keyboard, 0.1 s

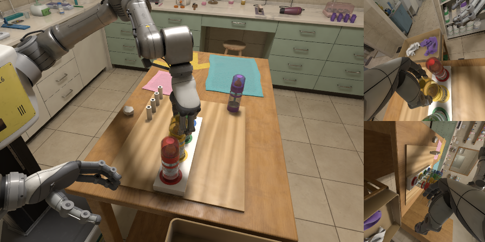R -157 445 262, 89 42 -19, 13 16 98, 78, tips 11 4 134, 24 98 135, 6 98 135, -12 99 132. L 3 444 522, -9 98 19, -40 -21 89, 46, tips 13 -18 134, 26 -81 135, 7 -81 135, -12 -46 60. Base. Camera 1499, 1 64 77, 100 -2 0

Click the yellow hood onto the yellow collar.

R> x1 L> a1 f2 s1 x15
